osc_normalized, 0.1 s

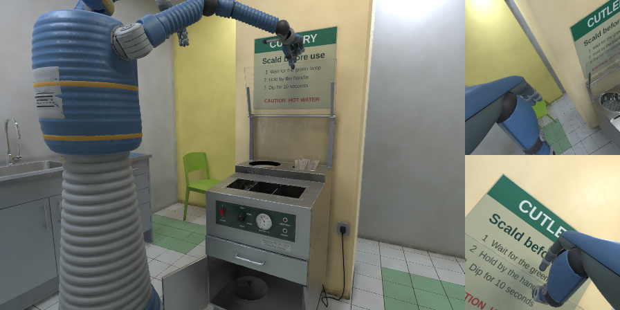R 912 -745 1489, 64 -6 -77, 77 0 64, 27, tips 27 36 199, 33 108 200, 7 70 120, -19 65 106. L 598 -44 1646, 0 0 -100, -100 0 0, 154, tips 26 17 196, 37 -167 198, 7 -168 200, -22 -169 194. Camera -803 -1235 1147, 87 48 -15, 48 -88 0

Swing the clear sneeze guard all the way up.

[0.002, -0.001, -0.001, 0.000, 0.000, 0.000, 0.84, -0.001, -0.011, 0.001, 0.001, 0.015, 0.000, 0.000, 0.000, 0.000, 0.000, 0.000, 0.000, 0.002, 0.000, -0.001, 0.000, 0.000, 0.000, -1.00, 0.000, 0.000, 0.000, 0.000, 0.000, 0.000, 0.000, 0.000, 0.000, 0.000, 0.000, 0.000]
